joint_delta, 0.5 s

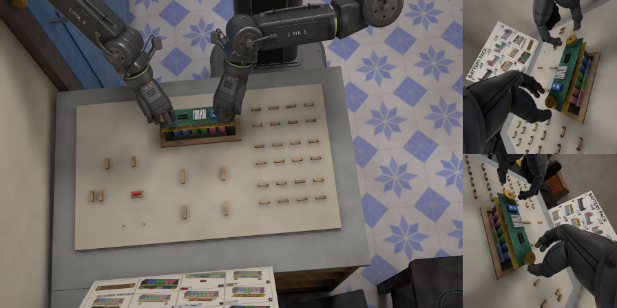R joints 73 76 -114 116 34 -25 36, 427 -298 135, 6 -10 -99, 82 57 -1, 33, tips 13 16 105, 20 62 105, 5 62 105, -9 34 55, -18 33 50. L joints 40 2 -78 93 9 -77 46, 426 -139 136, 7 10 -99, -83 56 0, 33, tips 12 -17 104, 20 -62 105, 5 -62 105, -8 -34 55, -18 -33 50. Torso joints 923. Base. Camera 961 -103 1364, -32 -3 -95, 7 100 -6

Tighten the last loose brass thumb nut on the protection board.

R462482511475452516540499t501500500m501500500r500500500l500500500 L495504483478492529513501t500500500i500500500m500500500r500501500l500499500 B500500500
